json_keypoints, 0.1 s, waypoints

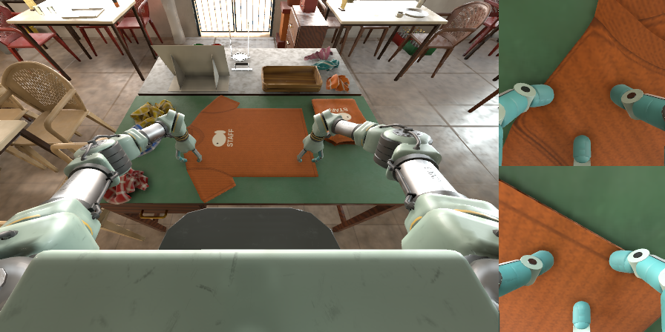R 581 -291 816, 0 0 -100, -100 0 0, 59, tips 0 -38 147, 32 18 146, -33 18 146. L 582 290 816, 0 -1 -100, 100 0 0, 60, tips 0 38 147, 33 -19 146, -33 -19 147. Base. Head 0 58. Camera 96 0 1513, 53 0 -85, 0 -100 0
{"right": {"points": [580.8, -291.7, 936.2, 620.5, -291.5, 816.3, 541.5, -291.4, 816.1], "thumb": [0.0, -37.8, 146.6], "index": [32.5, 18.3, 146.1], "middle": [-32.5, 18.5, 146.3]}, "left": {"points": [582.1, 290.8, 936.2, 622.2, 290.0, 816.3, 542.6, 290.3, 816.1], "thumb": [0.0, 38.0, 146.6], "index": [32.6, -18.9, 146.4], "middle": [-32.7, -18.7, 146.6]}, "base": [0.0, 0.0, 0.000], "head": [-0.001, 1.012]}

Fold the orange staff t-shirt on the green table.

{"right": {"points": [580.6, -291.6, 934.8, 621.2, -291.8, 814.9, 540.3, -290.9, 814.8], "thumb": [0.0, -38.0, 146.7], "index": [32.8, 18.7, 146.3], "middle": [-32.8, 18.7, 146.3]}, "left": {"points": [581.9, 290.8, 934.9, 622.0, 290.0, 815.0, 542.3, 290.9, 814.8], "thumb": [0.0, 38.4, 147.0], "index": [32.4, -18.6, 146.9], "middle": [-32.5, -19.3, 146.9]}, "base": [-0.4, -0.1, 0.000], "head": [-0.003, 1.010]}
